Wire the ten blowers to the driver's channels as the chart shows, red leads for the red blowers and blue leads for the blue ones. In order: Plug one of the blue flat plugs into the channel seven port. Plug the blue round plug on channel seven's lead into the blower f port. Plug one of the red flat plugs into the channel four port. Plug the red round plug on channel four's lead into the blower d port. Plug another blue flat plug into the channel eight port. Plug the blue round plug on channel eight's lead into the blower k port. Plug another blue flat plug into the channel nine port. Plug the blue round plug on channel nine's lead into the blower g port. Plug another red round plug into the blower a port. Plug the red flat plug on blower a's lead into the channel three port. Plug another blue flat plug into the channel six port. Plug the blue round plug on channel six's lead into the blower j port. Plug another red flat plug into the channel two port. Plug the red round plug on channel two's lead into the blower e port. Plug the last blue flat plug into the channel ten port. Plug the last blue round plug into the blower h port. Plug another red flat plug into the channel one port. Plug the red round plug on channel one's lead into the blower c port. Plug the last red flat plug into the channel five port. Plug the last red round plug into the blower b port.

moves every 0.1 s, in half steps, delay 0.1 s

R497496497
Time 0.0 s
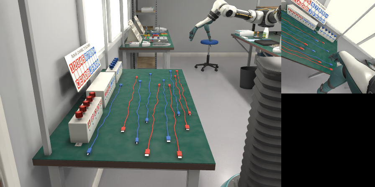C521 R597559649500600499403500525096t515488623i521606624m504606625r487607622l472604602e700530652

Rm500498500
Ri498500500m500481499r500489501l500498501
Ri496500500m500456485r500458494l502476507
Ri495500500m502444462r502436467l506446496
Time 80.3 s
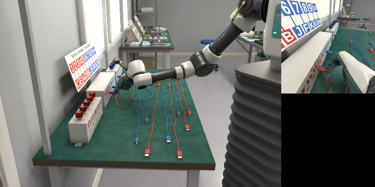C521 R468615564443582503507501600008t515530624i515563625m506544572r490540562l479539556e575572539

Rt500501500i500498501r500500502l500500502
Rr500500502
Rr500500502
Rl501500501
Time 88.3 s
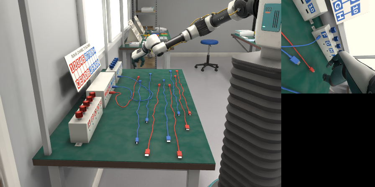C521 R498605660505585552400500509011t515528624i515565626m506544574r490540566l479539559e598537628

R497560500
R498558499
R501548498
R503538497
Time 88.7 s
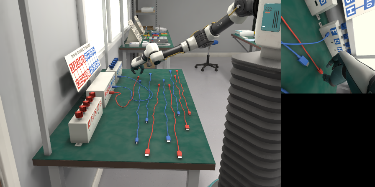C521 R497618661505585552400500509011t515528624i515566626m506544574r490540566l479539559e596553618

R501524498
R504514498
hold
R504498498
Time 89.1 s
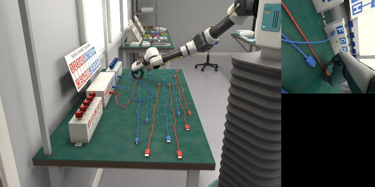C521 R497623660505585553400500509011t515528624i515566626m506544574r490540566l479539559e593558613

hold
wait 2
R503496500t500504500i501494500
hold
Rt500504500i501494500
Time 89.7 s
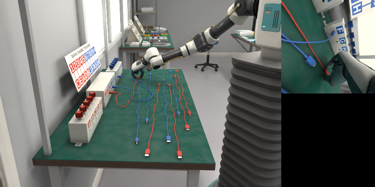C521 R497623660505585553400500509009t515530624i515565626m506544574r490540566l479539559e594558613

Rt500504500i501492499
Ri501492499
Rt500504500i501492499
Rt500504500i501494500
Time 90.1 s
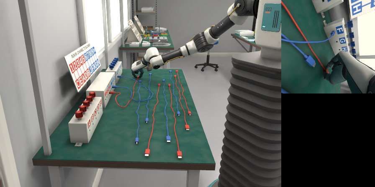C521 R497623661504585553400500509002t515534624i516559626m506544574r490540566l479539559e594558613

Rt501500500i500496499
Rt501505498i502492497m500499499r500500499l500500499
Rt501511496i502488495m500500497r500500497l500500497
Rt501515495i503485494
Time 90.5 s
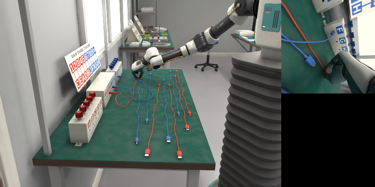C521 R497623661505585553400500509001t515534624i516557626m506544574r490540566l479539559e594558613

Rm500500497r500500497
Rm500500497r500500497l501500498
Rm500500497l501501498
Rm500500497r500500497l501501498
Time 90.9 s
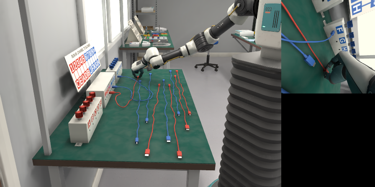C521 R497623661505585553400500509000t515536624i517557626m506544570r491540562l479539556e594558613

R503496497t502515495i503482493m500500497r500500497l500500498
R505488497t502520492i503478490m500500497l500500498
R509480495t503521492i503477490m500500497r499501498l500500498
R517468483t503519493i500481491m500500497r499501498l500501498
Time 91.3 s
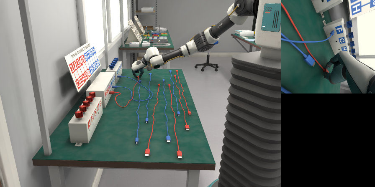C521 R498622661505585553400500509000t514536624i519555626m506544566r491540559l479540553e594557614

R525458466t504511496i500488495m500500497
R536460441t504511497m500501498r500501499l500501499
R545466421t505513496i497487495
R548472408t505516495i500484494r500502499l500501499
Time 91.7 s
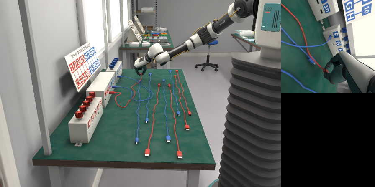C521 R504615652504585553400500509000t514535624i518556626m506545563r490541557l479541552e602549624

R549478400t504519493i501482493
R549482400t504520492i503480491
R551482399t503522491i504478490
R549484398
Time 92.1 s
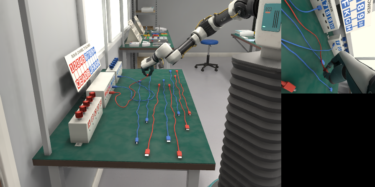C521 R514611632504585553400500509000t517536624i516556626m506545563r490543556l478542551e605538631

R548484399500500500500
R546486398500496500500
R545486397500490500500
R542488397498484499500
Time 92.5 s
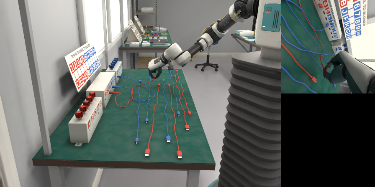C521 R524609610503585553400499507000t517536624i518556626m506545563r490543556l478542551e612549628

R539488397498478499500
R535490402500470500500
R530492411500464500500t502519493i502480491
R522496427498462499500t502521491i502477489
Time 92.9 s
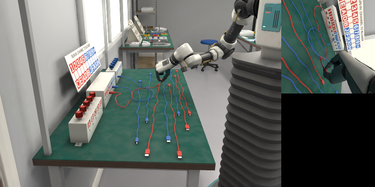C521 R532607589493585552401499488000t517536624i518556626m506545563r490543556l478542551e624569613

R513498441498462499500i503478490
R510498451498462499500t502522491
R506496455500462500500t502515495i502484494
R506498455500460500500t501509497i501490496r500501499
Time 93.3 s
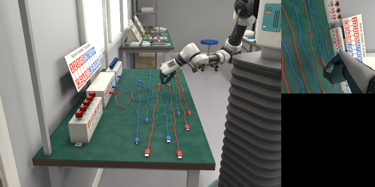C521 R534606577479585548408500461000t517536624i516556626m506545563r490543556l478542551e631573607

R506498455498460499500
R506496455498462499500t501511497i501488496
R505496457498462499500t501514496i502486495
R506498458498462499500t501511497i502488496
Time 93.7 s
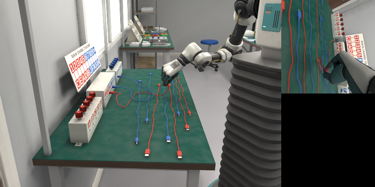C521 R535606568467585540423500437000t516535624i516556626m506545563r490543555l478542551e634572609

R505498457498460499500
R505498457498462499500t501514496i502486495
R505498457498462499500t501516494i503484493
R505496457500462500500t501514495i502486494
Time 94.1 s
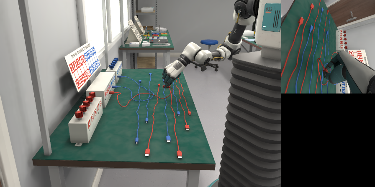C521 R536606559457586529444500417000t516535624i516556626m506545563r490543555l478542551e632570612

R505496457500460500500t501511496i502488495
R505498457498460499500t501513496i502486495
R503498459500462497500t501516495i503484494
R502496460500464497500t501518494i503482493
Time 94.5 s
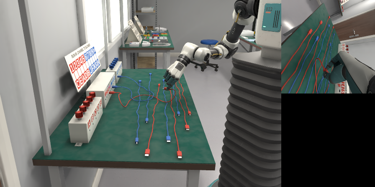C521 R537606550451586515470500405000t516535624i516556626m506545563r490543555l478542551e629568614

R504496461498466499500t501516495i503484494
R501498467498472499500t501517493i503481492
R502498476500478500500t501515494i503483493
R502498486500488500500t501513496i502486495
